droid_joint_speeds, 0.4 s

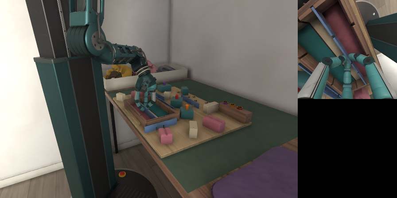R joints -91 -21 102 -37 -89 -81, 137 149 44, -5 -4 -100, -99 11 5, 0, tips 0 -6 151, 10 6 152, -6 3 150. Torso joints 809. Base. Camera 488 -470 374, -44 82 -37, 89 46 -2

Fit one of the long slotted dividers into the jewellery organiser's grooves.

[0.00, 0.00, 0.00, 0.00, 0.00, 0.00, 0.92, 0.000, -0.077, 0.036, 0.085, 0.050, 0.057, -0.087, 0.050, 0.055, 0.000, 0.000, 0.000, 0.000]
